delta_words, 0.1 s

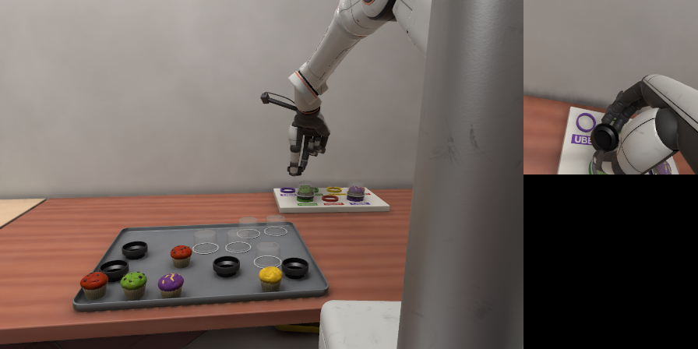R 109 223 1083, -11 99 8, 30 -4 95, 44, tips 22 33 177, 34 99 178, 9 98 177, -14 60 82, -31 59 74. Base. Camera 1143, 0 22 97, 100 0 0

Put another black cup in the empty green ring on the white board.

R right 35 down 6 away 43 tipaway 1 close 15t501506499i500496499m500499500r500500500l500500500 B500500500
